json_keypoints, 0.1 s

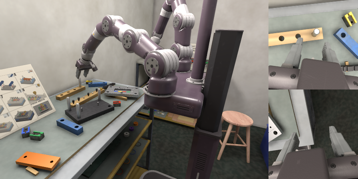R 337 -374 197, 30 1 -96, 1 -100 -1, 70. L 673 -25 134, 49 -14 -86, -29 -96 -1, 46. Base. Camera -111 785 462, 40 -84 -36, -90 -44 3
{"right": {"points": [301.6, -375.0, 311.3, 336.8, -328.7, 197.1, 337.3, -418.7, 196.3]}, "left": {"points": [614.5, -7.9, 237.0, 663.2, -56.6, 133.4, 682.6, 6.7, 133.9]}, "base": [0.0, 0.0, 0.000]}

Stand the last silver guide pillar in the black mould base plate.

{"right": {"points": [301.8, -374.9, 311.2, 336.9, -328.6, 197.0, 337.4, -418.6, 196.1]}, "left": {"points": [634.9, -15.9, 228.6, 683.5, -66.8, 125.9, 705.1, -4.2, 126.4]}}
